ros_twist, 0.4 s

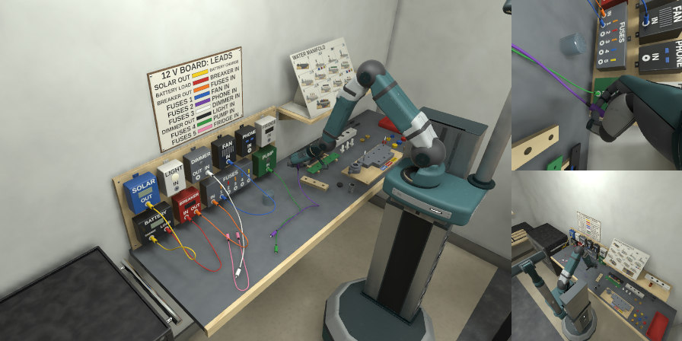R 83 -533 970, -44 -34 -83, 67 -74 -5, 1, tips 18 35 106, 19 58 107, 6 45 62. Base. Camera 1275 307 1951, -60 -56 -57, -68 73 0

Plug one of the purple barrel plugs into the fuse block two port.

twist: {linear: {x: -0.059, y: -0.126, z: -0.188}, angular: {x: 0.13, y: -0.15, z: -0.28}}
gripper: {position: 0.000}
thumb: {thumb_x: 0.000, thumb_y: 0.000, thumb_z: 0.000}
index: {index_x: 0.000, index_y: 0.000, index_z: 0.000}
middle: {middle_x: 0.000, middle_y: 0.000, middle_z: 0.000}
cmd_vel: {linear: {x: 0.000, y: 0.000}, angular: {z: 0.000}}
